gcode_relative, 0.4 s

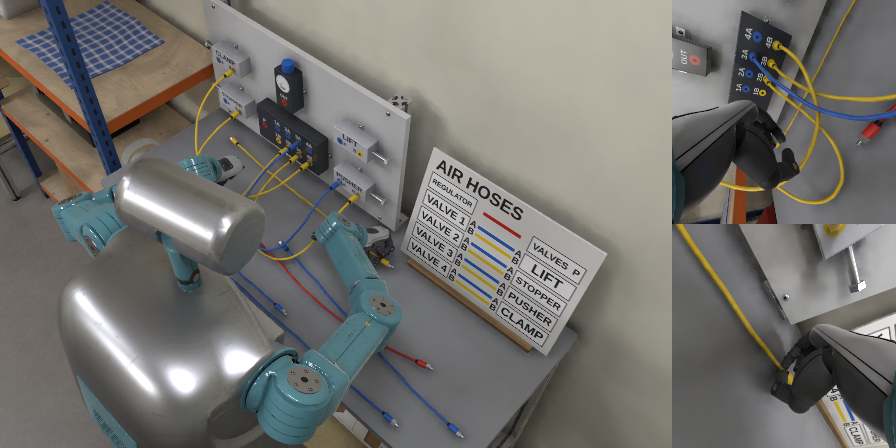R 584 10 6, 7 -34 -94, 100 1 7, 0, tips 18 36 106, 19 54 108, 7 44 68. L 440 432 98, 6 47 -88, -100 0 -7, 5, tips 18 -32 107, 18 -62 108, 6 -44 74. Base. Camera -200 -591 1337, 46 45 -77, 70 -72 0

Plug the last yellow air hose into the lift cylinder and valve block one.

T1 G91 G1 X-7.5 Y-0.4 Z21.0
T1 M100 (middle) 0.1 0.1 -3.7
